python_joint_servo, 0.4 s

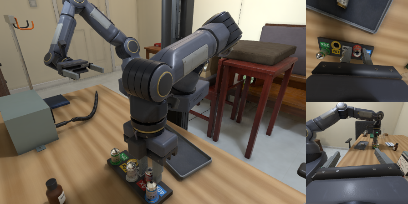R joints 12 37 4 105 65 76 36, 445 -45 150, -4 100 -7, 100 4 7, 110. L joints 27 55 36 51 131 -82 -4, 616 373 35, 0 0 -100, 11 99 0, 32. Torso joints 362. Camera 861 565 370, -72 -53 -45, -59 81 -1
right.servo_j([0.201, 0.643, 0.062, 1.831, 1.134, 1.332, 0.628])
right.gripper.move(0.110)
left.servo_j([0.478, 0.954, 0.625, 0.887, 2.284, -1.429, -0.064])
left.gripper.move(0.032)
torso.move(0.362)

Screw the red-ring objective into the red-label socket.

left.servo_j([0.479, 0.953, 0.625, 0.886, 2.285, -1.431, -0.065])
left.gripper.move(0.018)
